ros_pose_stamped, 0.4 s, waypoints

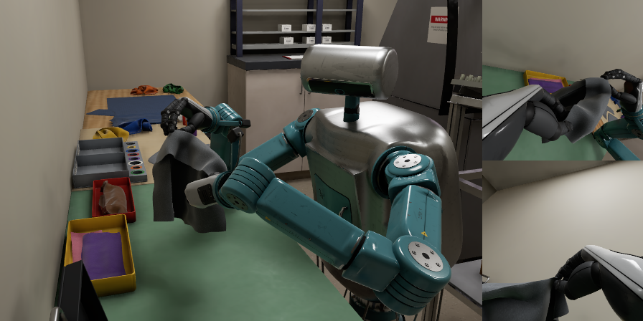R 561 13 332, 57 72 -39, 54 3 84, 0, tips 16 43 123, 20 56 125, 4 53 124. L 501 144 252, -44 -87 -22, -85 33 41, 0, tips 16 -39 124, 22 -54 125, 4 -53 124. Base. Camera 701 1020 589, -27 -91 -31, -96 28 0
right_pose: {position: {x: 0.5608, y: 0.0128, z: 0.3317}, orientation: {x: 0.430, y: 0.713, z: 0.548, w: 0.071}}
right_gripper: {position: 0.0000}
right_thumb: {thumb_x: 0.0162, thumb_y: 0.0433, thumb_z: 0.1225}
right_index: {index_x: 0.0204, index_y: 0.0562, index_z: 0.1251}
right_middle: {middle_x: 0.0042, middle_y: 0.0530, middle_z: 0.1241}
left_pose: {position: {x: 0.5006, y: 0.1437, z: 0.2518}, orientation: {x: 0.541, y: -0.561, z: 0.206, w: 0.591}}
left_gripper: {position: 0.0000}
left_thumb: {thumb_x: 0.0161, thumb_y: -0.0393, thumb_z: 0.1235}
left_index: {index_x: 0.0217, index_y: -0.0541, index_z: 0.1249}
left_middle: {middle_x: 0.0043, middle_y: -0.0535, middle_z: 0.1245}
base: {forward: 0.0000, left: 0.0000, turn_left: 0.000}

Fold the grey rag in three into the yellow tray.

right_pose: {position: {x: 0.5595, y: 0.0039, z: 0.3176}, orientation: {x: 0.483, y: 0.687, z: 0.543, w: -0.007}}
right_thumb: {thumb_x: 0.0171, thumb_y: 0.0573, thumb_z: 0.1165}
right_index: {index_x: 0.0202, index_y: 0.0447, index_z: 0.1209}
right_middle: {middle_x: 0.0045, middle_y: 0.0509, middle_z: 0.1226}
left_pose: {position: {x: 0.5100, y: 0.1528, z: 0.2747}, orientation: {x: 0.598, y: -0.618, z: 0.203, w: 0.469}}
left_thumb: {thumb_x: 0.0168, thumb_y: -0.0561, thumb_z: 0.1165}
left_index: {index_x: 0.0203, index_y: -0.0422, index_z: 0.1198}
left_middle: {middle_x: 0.0045, middle_y: -0.0487, middle_z: 0.1222}
base: {forward: 0.0000, left: 0.0002, turn_left: 0.000}
